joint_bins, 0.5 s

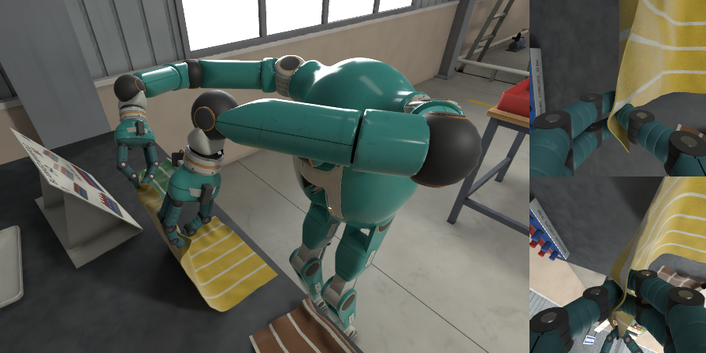R joints 82 64 -55 88 112 -58 -152, 580 -119 1094, 29 67 -68, -92 -1 -40, 0, tips 0 -4 146, 12 5 148, -12 4 147. L joints 111 56 -81 90 -87 74 -122, 577 116 1109, 39 -12 -91, -92 0 -39, 0, tips 0 6 146, 12 -4 148, -12 -3 147. Torso joints 479. Base. Camera 667 527 1513, -45 -67 -59, -81 58 -4

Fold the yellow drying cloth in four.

118 112 128 105 121 138 106 0 128 128 128 128 128 128 128 128 128 116 117 123 113 111 111 124 0 128 128 128 128 128 128 128 128 128 128 128 128 128
